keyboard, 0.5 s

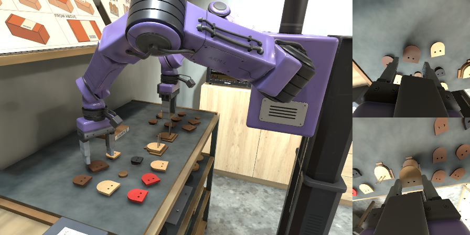R -14 325 898, 1 100 0, 33 0 94, 55. L -218 377 647, 0 100 0, 72 0 69, 66. Base. Camera 443, 2 36 93, 100 -4 0

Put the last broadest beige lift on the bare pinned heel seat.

R> d7 f20 s3 j1 x3 L> a1 f9
